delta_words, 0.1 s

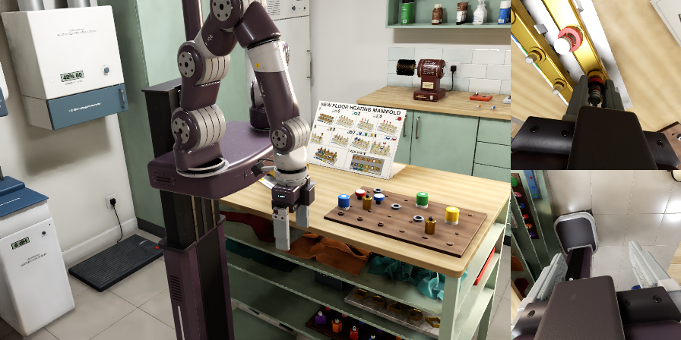R 53 490 855, 0 100 0, -48 0 -88, 94. L 89 622 1860, 0 100 1, 99 0 -13, 24. Base. Camera 759, -2 37 93, 100 6 0

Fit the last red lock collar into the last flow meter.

R away 1 L down 6 away 1 tipaway 0 close 24 B500500500
